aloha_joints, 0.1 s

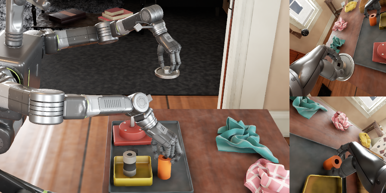R joints 119 47 -120 92 -112 55 -112, 626 -283 84, 0 1 -100, 98 -22 0, 41, tips 15 18 124, 24 74 125, 6 74 125, -10 40 66, -21 39 59. L joints 99 30 -60 75 79 -82 3, 628 122 240, 0 1 -100, -76 64 0, 32, tips 16 -23 124, 24 -70 125, 6 -70 125, -10 -43 56, -22 -41 51. Torso joints 191. Base. Camera 591 -1507 945, -3 89 -46, 100 4 2
[1.725, 0.517, -1.049, 1.317, 1.384, -1.430, 0.053, 0.33, 0.016, -0.023, 0.124, 0.024, -0.070, 0.125, 0.006, -0.070, 0.125, -0.010, -0.043, 0.056, -0.022, -0.041, 0.051, 2.079, 0.813, -2.102, 1.607, -1.948, 0.963, -1.951, 0.43, 0.015, 0.018, 0.124, 0.024, 0.074, 0.125, 0.006, 0.074, 0.125, -0.010, 0.040, 0.066, -0.021, 0.039, 0.059, 0.191, 0.000, 0.000, 0.000]

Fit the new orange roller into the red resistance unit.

[1.729, 0.516, -1.048, 1.315, 1.386, -1.433, 0.053, 0.18, 0.017, -0.054, 0.113, 0.022, -0.054, 0.120, 0.006, -0.055, 0.118, -0.011, -0.042, 0.056, -0.022, -0.041, 0.051, 2.074, 0.813, -2.104, 1.612, -1.957, 0.960, -1.940, 0.25, 0.015, 0.022, 0.124, 0.024, 0.071, 0.126, 0.006, 0.072, 0.125, -0.010, 0.040, 0.066, -0.021, 0.039, 0.059, 0.191, 0.000, 0.000, 0.000]
